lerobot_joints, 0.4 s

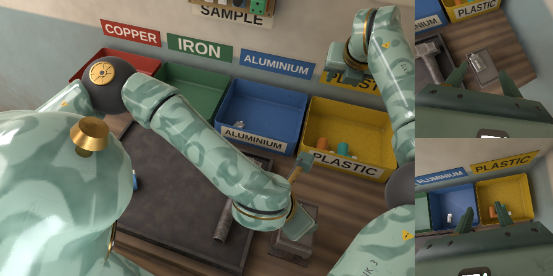R joints 120 25 -101 54 -109 82 -3, 736 -218 254, 50 7 -86, 16 -99 1, 48. L joints 121 -18 -99 91 -130 81 63, 417 -222 152, 50 -29 -81, -50 -86 0, 72. Torso joints 263. Base. Camera 86 -189 711, 58 29 -76, 45 -89 0
{"right_j1.pos": 120.3, "right_j2.pos": 24.5, "right_j3.pos": -101.1, "right_j4.pos": 54.0, "right_j5.pos": -108.6, "right_j6.pos": 82.2, "right_j7.pos": -3.1, "right_grip.pos": 44, "left_j1.pos": 121.3, "left_j2.pos": -18.1, "left_j3.pos": -99.2, "left_j4.pos": 91.1, "left_j5.pos": -130.4, "left_j6.pos": 81.4, "left_j7.pos": 63.4, "left_grip.pos": 66, "t1.pos": 263.3, "forward.pos": 0.0, "left.pos": 0.0, "turn_left.pos": 0.0}

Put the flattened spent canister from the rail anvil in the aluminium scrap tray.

{"right_j1.pos": 120.3, "right_j2.pos": 24.6, "right_j3.pos": -101.1, "right_j4.pos": 54.0, "right_j5.pos": -108.6, "right_j6.pos": 82.2, "right_j7.pos": -3.1, "right_grip.pos": 44, "left_j1.pos": 118.3, "left_j2.pos": -19.7, "left_j3.pos": -101.9, "left_j4.pos": 87.5, "left_j5.pos": -131.8, "left_j6.pos": 80.5, "left_j7.pos": 65.2, "left_grip.pos": 62, "t1.pos": 263.2, "forward.pos": 0.2, "left.pos": 0.0, "turn_left.pos": 0.0}
